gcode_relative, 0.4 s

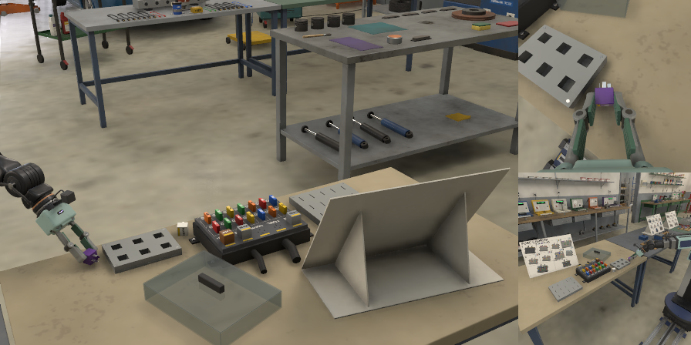R 457 -530 33, 40 -58 -71, -84 -55 -2, 27. Base. Camera 234 -1824 812, 44 80 -42, 87 -49 -2

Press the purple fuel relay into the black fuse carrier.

G91 G1 X76.4 Y-28.5 Z32.8 A13.5 B-11.2 C-12.4 S0.9
